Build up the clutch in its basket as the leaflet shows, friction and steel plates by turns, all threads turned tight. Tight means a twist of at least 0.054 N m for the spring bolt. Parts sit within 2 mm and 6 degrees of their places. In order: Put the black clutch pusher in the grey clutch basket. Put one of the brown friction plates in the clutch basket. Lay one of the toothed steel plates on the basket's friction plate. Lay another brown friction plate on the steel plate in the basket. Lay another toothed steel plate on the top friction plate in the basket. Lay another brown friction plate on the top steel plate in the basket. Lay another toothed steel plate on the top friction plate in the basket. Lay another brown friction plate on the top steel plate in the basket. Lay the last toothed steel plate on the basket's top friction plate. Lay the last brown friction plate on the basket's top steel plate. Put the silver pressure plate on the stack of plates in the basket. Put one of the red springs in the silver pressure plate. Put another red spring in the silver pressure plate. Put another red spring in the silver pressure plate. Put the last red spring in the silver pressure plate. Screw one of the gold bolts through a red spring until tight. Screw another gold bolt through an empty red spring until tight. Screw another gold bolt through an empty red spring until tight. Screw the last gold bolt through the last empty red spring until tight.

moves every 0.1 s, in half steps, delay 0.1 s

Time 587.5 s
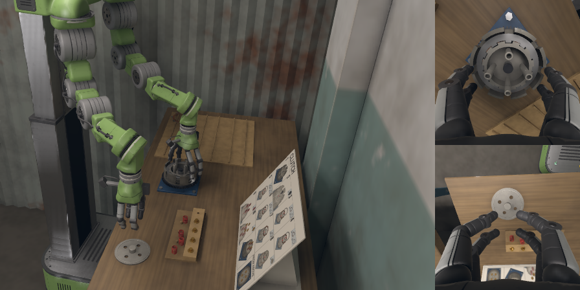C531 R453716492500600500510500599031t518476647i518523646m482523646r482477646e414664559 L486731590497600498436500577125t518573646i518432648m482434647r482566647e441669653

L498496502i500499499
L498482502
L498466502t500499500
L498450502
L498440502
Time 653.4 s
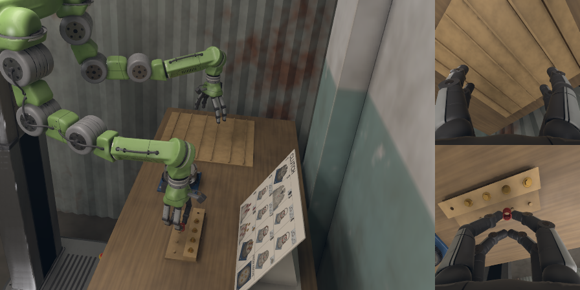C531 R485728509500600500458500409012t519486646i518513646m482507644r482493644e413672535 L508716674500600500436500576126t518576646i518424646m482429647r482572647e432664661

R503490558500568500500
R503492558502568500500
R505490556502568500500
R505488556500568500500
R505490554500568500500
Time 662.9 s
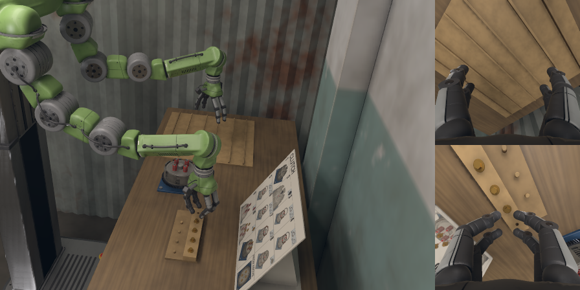C531 R503733529500600500418500558020t519482646i518518646m482518647r482482647e427676542 L508716675500600500436500576126t518576646i518424646m482429647r482572647e432664661

hold
R496514500
R498528500
R498528500
R498520500
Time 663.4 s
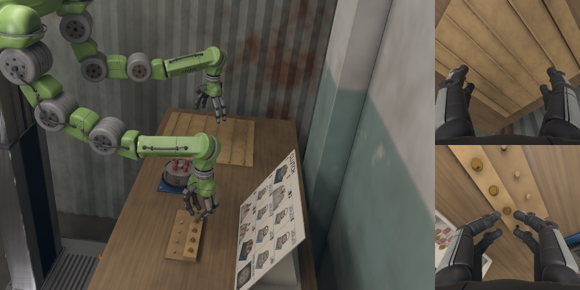C531 R503736529500600500418499558020t519482646i518518646m482518647r482482647e427676542 L508716675500600500436500576126t518576646i518424646m482429647r482572647e432664661

R496512500
R498506498
hold
hold
hold
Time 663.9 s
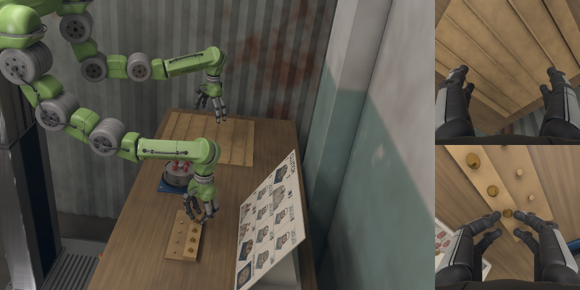C531 R503739529500600501418500558020t519482646i518518646m482518647r482482647e427677542 L508716675500600500436500576126t518576646i518424646m482429647r482572647e432664661

Rt500502500i500498500m500497500r500503500
Rt500504500i500495500m500495500r500505500
Rt500504500r500505500
Rt500504500i500495500m500495500r500505500
Rt500504500i500495500m500495500r500505500
Rt500504500i500495500m500495500r500505500
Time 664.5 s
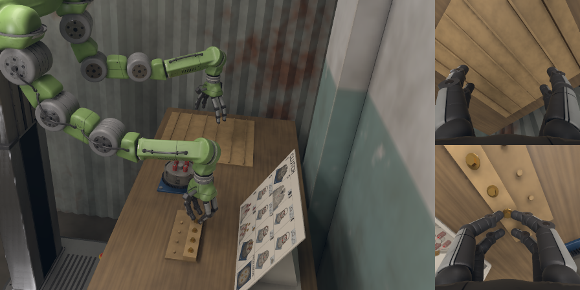C531 R503739529500600501418500558010t519487646i518513646m482513647r482488647e427677541 L508716675500600500436500576126t518576646i518424646m482429647r482572647e432664661

Rt500504500i500495500m500495500r500505500
Rt500499500i500500499m500495500r500506500
Rm500495500
Rt500504498i500495498m500497498r500503498
Rt500508497i500489496m500493496r500508495
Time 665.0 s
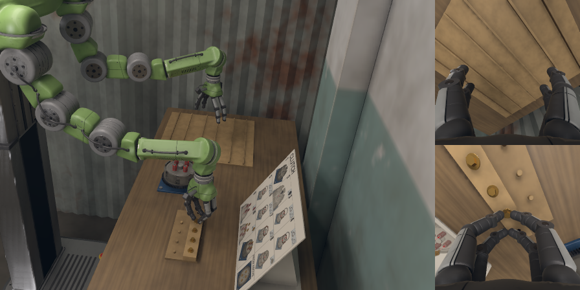C531 R503739529500600500418500558009t519487647i518512646m482508647r482494647e427677542 L508716675500600500436500576126t518576646i518424646m482429647r482572647e432664661

Rt500512496i500484494m500487493r500513493
Ri500484493m500486493r500514493
R496496500m500487494
R496492500i500483493
R498486500
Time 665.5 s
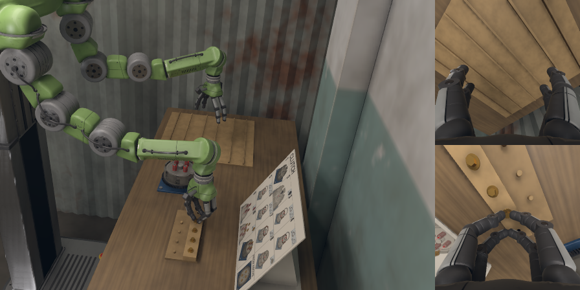C531 R503739529500600500418499558005t519490647i518511646m482506645r482495646e427677542 L508716675500600500436500576126t518576646i518424646m482429647r482572647e432664661

R498480500
R498474500
R496468502500498500500
R491460511500486500500
R484460523500470500500
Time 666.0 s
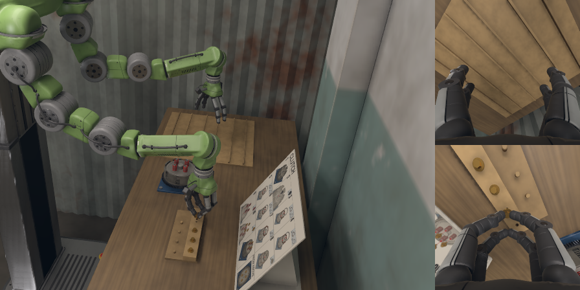C531 R503732529500600500417500556005t519490647i518511647m482506645r482495646e427675542 L508716675500600500436500576126t518576646i518424646m482429647r482572647e432664661

R477468538500450500500
R472478549500436500500
R468484551500430500500
R466486551500430502500
R466486547500430502500
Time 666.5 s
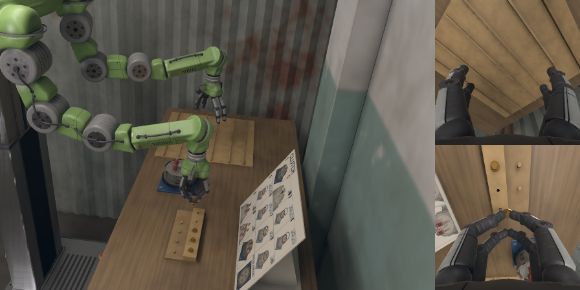C531 R496726540501600500400501508005t519490647i518511647m482506645r482495646e421676546 L508716675500600500436500576126t518576646i518424646m482429647r482572647e432664661

R468488547500430502500
R468488545500428500500
R468486543500428500500
R468486543500430502500
R468486543500430502500
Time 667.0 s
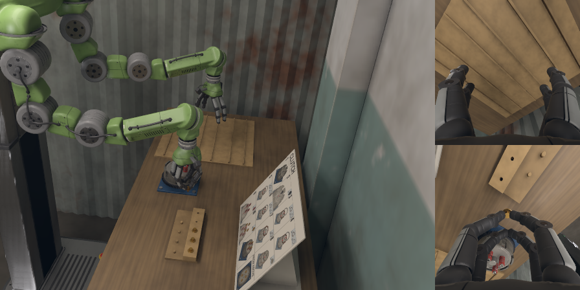C531 R488722553501600500416500445005t519490647i518511647m482506645r482495646e413675552 L508716675500600500436500576126t518576646i518424646m482429647r482572647e432664661

R469486541502428502500
R471486539502428502500
R473488538500430500500
R475488538500430500500
R475486536500428502500
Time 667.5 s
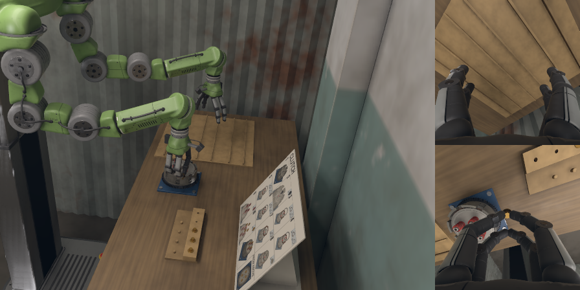C531 R481719564500600500468500405005t519490647i518511647m482506645r482495646e406673555 L508716675500600500436500576126t518576646i518424646m482429647r482572647e432664661

R477486536500430502500
R477486538502430500500
R479486538502430500500
R481488534500432500500
R485490531500438500500
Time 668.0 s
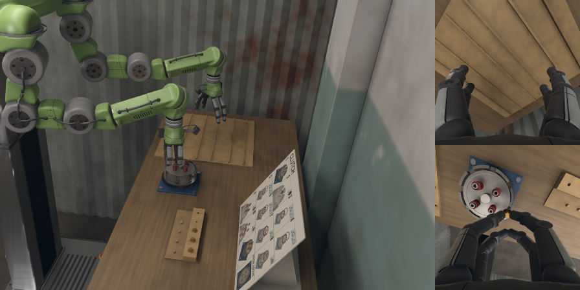C531 R475716574500600500532500405005t519490647i518511647m482506645r482495646e401669558 L508716675500600500436500576126t518576646i518424646m482429647r482572647e432664661

R486498525500450502500
R492504519500464502500
R495510510502480500500
R496512504502492500500
R496510498
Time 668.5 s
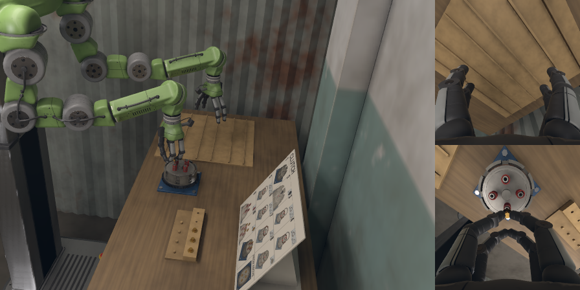C531 R473717580500600500563500422005t519490647i518511647m482506645r482495646e400667560 L508716675500600500436500576126t518576646i518424646m482429647r482572647e432664661

R498506498
hold
hold
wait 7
R498498498498500498500
R498500498
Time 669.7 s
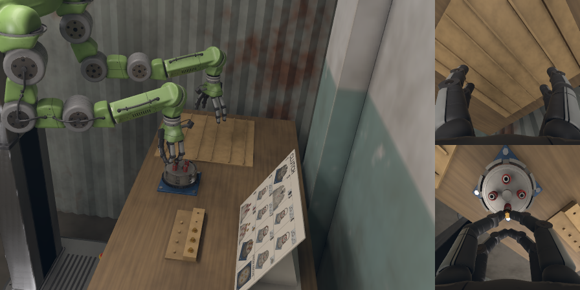C531 R473718580499600500563500422005t519490647i518511647m482506645r482495646e400668560 L508716675500600500436500576126t518576646i518424646m482429647r482572647e432664661

R498502500
R496506498
R498508498
R498508498
R498506498
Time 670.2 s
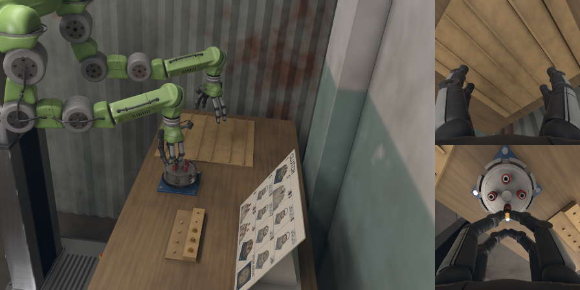C531 R473719580500600499563499422005t519490647i518511647m482506645r482495646e399668560 L508716675500600500436500576126t518576646i518424646m482429647r482572647e432664661

R496506498
R496504498
R498502500
hold
hold
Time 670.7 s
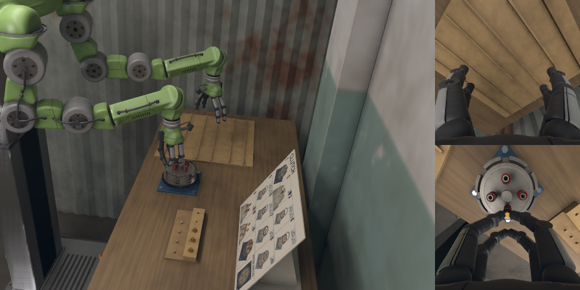C531 R473721580500600499563499422005t519490647i518511647m482506645r482495646e399669560 L508716675500600500436500576126t518576646i518424646m482429647r482572647e432664661

R498500498
hold
hold
R498502498
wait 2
R496500502498518502500
R494500504498542504500t500509496m500488494r500512494
R495500508499574506500
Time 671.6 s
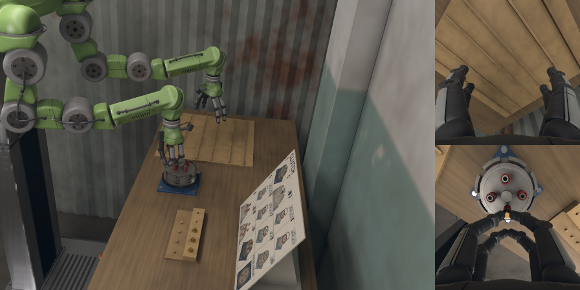C531 R473721580500600498559499419005t519490647i518511647m482506645r482495646e400669560 L508716675500600500436500576126t518576646i518424646m482429647r482572647e432664661

R495500512499600506500
R497502514501614506500
R499502514503614506500
R503502514503616508500 L498498498
R507502511504616506500i500485493m500489495r500511495
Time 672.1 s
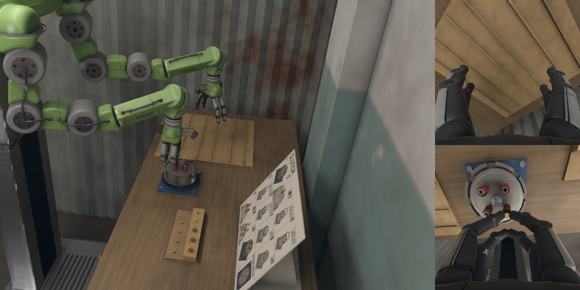C531 R473721583494600501476500403005t519489647i518510646m482506645r482495646e403672562 L507716675500600500436500576126t518576646i518424646m482429647r482572647e432664661

R509502509504616504500
R511502507502616502500
R512502505500614500500
R514502501500614500500
R514502497502616500500
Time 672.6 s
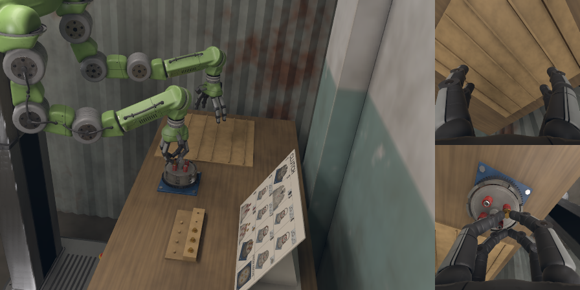C531 R476720586497600509403500474006t518489647i518511646m482506645r482495646e406680562 L508716675500600500436500576126t518576646i518424646m482429647r482572647e432664661

R514502495502616500500
R513502491500614500500
R511502487500616500500
R509502485500616498500
R507502483500616498500
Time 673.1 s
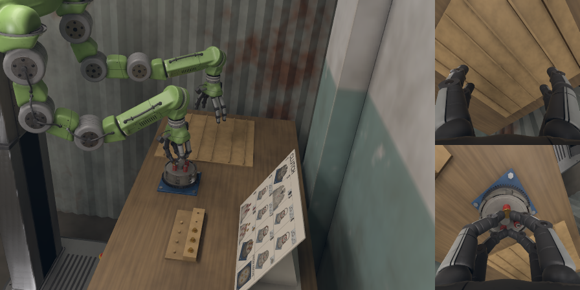C531 R480721585506600507431499572006t519489647i518511646m482506645r482495646e406687562 L508716675500600500436500576126t518576646i518424646m482429647r482572647e432664661

R502502482500614500500
R498502480500614500500
R496502480498616500500
R492502483498616500500
R488502483500614500500
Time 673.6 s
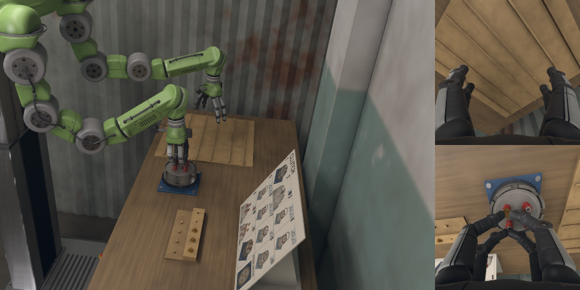C531 R481721581509600497530500595006t519489647i518511646m482506645r482495646e407690563 L508716675500600500436500576126t518576646i518424646m482429647r482572647e432664661

R487502485500616500500
R485502489498616500500
R483502491498612500500
R483502493500592500500
R488502495500566500500
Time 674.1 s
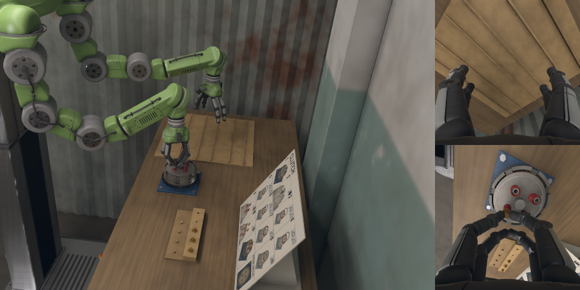C531 R478721578502600491598500521005t519489647i518510646m482506645r482495646e407686564 L508716675500600500436500576126t518576646i518424646m482429647r482572647e432664661

R492502497498536500500
hold
Re494462499
hold
Rt500507497i500488495m500492496r500508496
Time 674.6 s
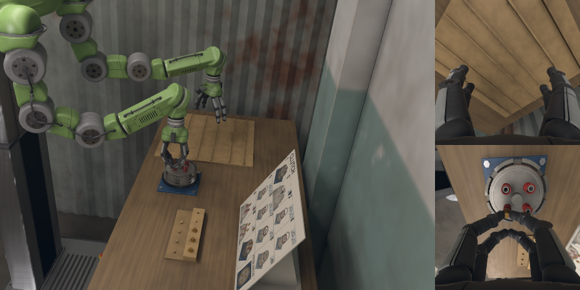C531 R476721578499600490599500490006t519489647i518510646m482506645r482495646e407684563 L508716675500600500436500576126t518576646i518424646m482429647r482572647e432664661

R498502496500490502500t500502499i500496499m500497499r500503499
R500502496500478502500t500499500i500501500m500501500r500499500
R504500498500454500500t500499500i500501500m500501500r500499500
R506500499500430500500t500498500i500502500m500502500r500498500
R508498503500410500500t500498500i500503500m500502500r500498500
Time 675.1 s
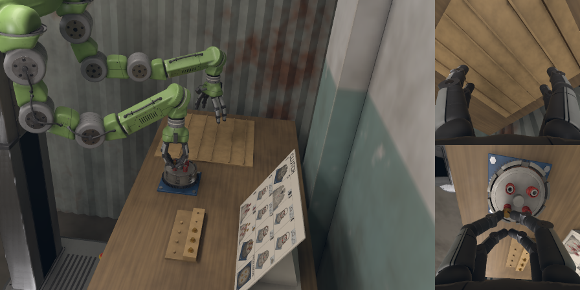C531 R477721578501600491599500514009t519487647i518512646m482508646r482493646e407684563 L508716675500600500436500576126t518576646i518424646m482429647r482572647e432664661

R510498505500396500500t500496500i500504500m500504500r500496500
R509498507500390498500t500497500m500503500
R507500509500390498500t500499500i500501500m500504500r500494500
R505498512500390500500m500504501
R503498512500388500500r500496501
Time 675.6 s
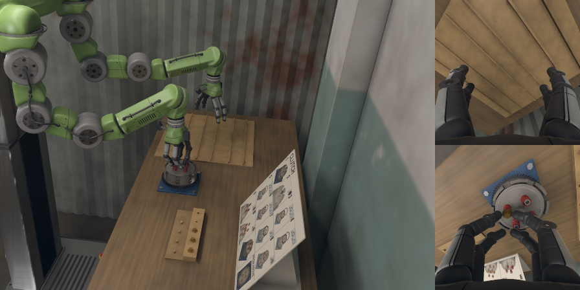C531 R481721580509600495545500589016t519484647i518516647m482512646r482488646e405684563 L508716675500600500436500576126t518576646i518424646m482429647r482572647e432664661

R499498512500390500500
R497498512500390500500
R493500513502390500500m500501500r500499500
R491500513502390500500
R489498509500390500500
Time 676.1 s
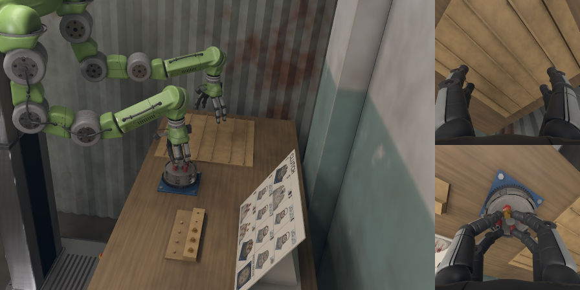C531 R480721585508600505447500585015t519484647i518516646m482515647r482485647e404682562 L508716675500600500436500576126t518576646i518424646m482429647r482572647e432664661

R487498507500390500500
R484498505500390500500
R482498502500388498500
R482498500502388500500
R482498496502390500500
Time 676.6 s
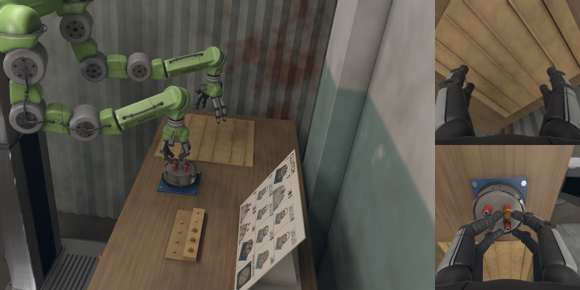C531 R477721587500600509400500498015t519484647i518516646m482515647r482485647e404676561 L508716675500600500436500576126t518576646i518424646m482429647r482572647e432664661

R485498493500390500500
R485500491500390500500
R487498489500390500500
R489498485500388500500
R491498485500388500500
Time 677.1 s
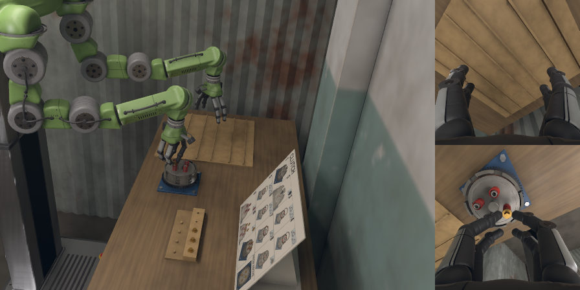C531 R473721584491600505449500414015t519484647i518516646m482515647r482485647e404669561 L508716675500600500436500576126t518576646i518424646m482429647r482572647e432664661

R495500484500390500500
R499500484500390500500
R501500484502394500500e502498502 Le504498500
R501500486502412500500e500504502
R501502490500436500500e500500502
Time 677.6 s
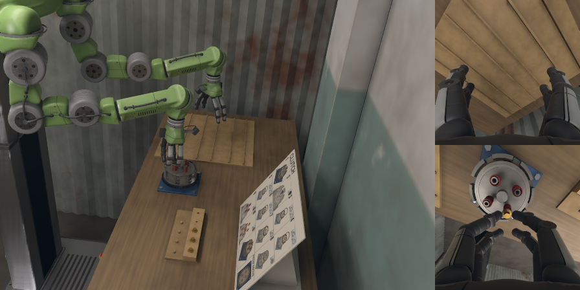C531 R473721580491600496545501411015t519484647i518516646m482515647r482485647e404663562 L508716675500600500436500576126t518576646i518424646m482429647r482572647e432664661

R501498494500466500500
R498500498500488500500
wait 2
Rt500504500i500497500m500497500r500503500
Rt500506500i500495500m500495500r500505500
Rt500506500m500495500r500505500
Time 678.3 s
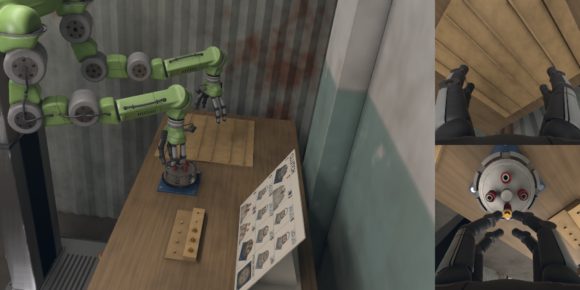C531 R473721580492600494563500423014t519485647i518515646m482515647r482485647e404663562 L508716675500600500436500576126t518576646i518424646m482429647r482572647e432663661

Rt500500499i500499500m500495500r500506500
Ri500501500m500495500r500506500
Rm500495500r500506500
Rt500501500i500499500m500497500r500502500
Rt500505499i500493498m500495498r500505498
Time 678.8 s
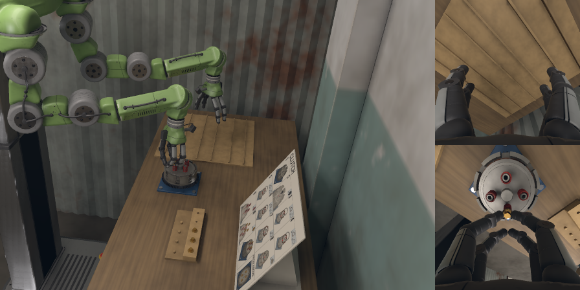C531 R473721580492600494563500423012t519486647i518514647m482508647r482493647e404663562 L508716675500600500436500576126t518576646i518424646m482429647r482572647e432663661

R498498498500504500500t500507498i500490497m500493496r500508496
R496500500500518500500m500493496
R494500503500540500500t500507497i500491496m500492496r500509496
R493500509500572500500t500508497i500490496m500491496r500510495
R493502513500600500500t500509497i500490496m500489496r500511495
